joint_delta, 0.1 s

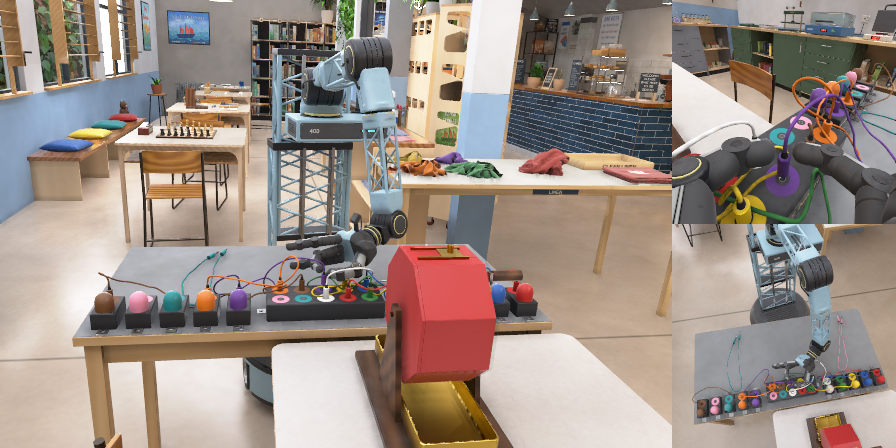R joints 2 73 6 97 61 -75 77, 816 -197 95, 50 -83 -25, -85 -52 1, 16, tips 0 -21 158, 30 124 157, 0 19 160, -30 125 157. Torso joints 641. Base. Camera 1984 -549 614, -91 29 -31, 30 95 4

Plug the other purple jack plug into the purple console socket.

R500501500499500500500498t500502500i500500500m500498500r500499500 B500500500
